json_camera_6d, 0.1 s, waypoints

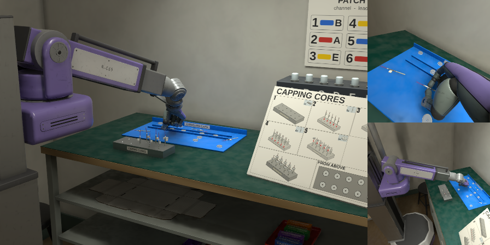R -74 32 1871, -34 89 30, 35 -18 92, 0, tips 18 37 104, 19 57 104, 7 34 79, -8 30 72, -18 31 64. Base. Camera 1341, 0 -97 -26
{"arm": {"position": [-0.074, 0.032, 1.871], "rotation": [-0.872, -0.419, 0.251, 0.350, -0.177, 0.920], "gripper": 0.000, "thumb": [0.018, 0.037, 0.104], "index": [0.019, 0.057, 0.104], "middle": [0.007, 0.034, 0.079], "ring": [-0.008, 0.030, 0.072], "little": [-0.018, 0.031, 0.064]}, "base": [0.000, 0.000, 0.000]}

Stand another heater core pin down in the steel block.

{"arm": {"position": [-0.054, 0.039, 1.863], "rotation": [-0.940, -0.340, -0.042, 0.025, -0.189, 0.982], "gripper": 0.000, "thumb": [0.018, 0.038, 0.103], "index": [0.019, 0.055, 0.103], "middle": [0.007, 0.034, 0.078], "ring": [-0.009, 0.029, 0.071], "little": [-0.017, 0.031, 0.064]}, "base": [0.000, 0.000, 0.000]}
